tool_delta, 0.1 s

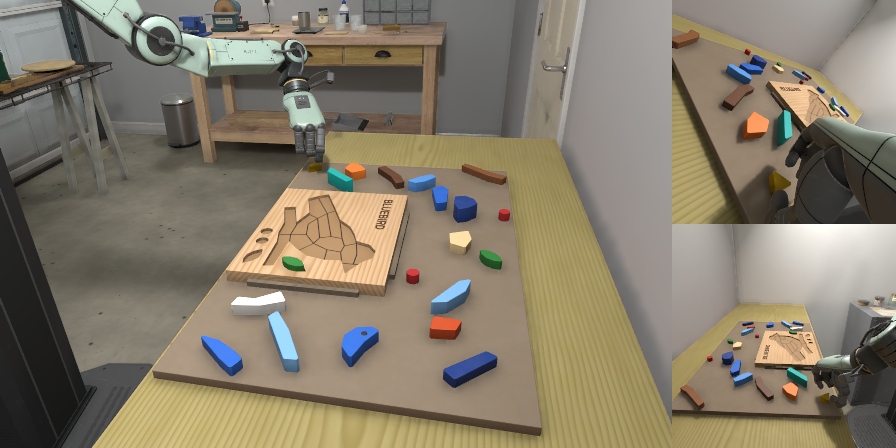R -71 467 1225, 1 100 -4, 24 -4 -97, 22, tips 22 27 129, 23 85 130, 8 53 89, -14 48 80. Base. Camera 509, -2 47 88, 100 4 0

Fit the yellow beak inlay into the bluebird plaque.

R500500508500500501499t500500500i500500500m500499500r500500500
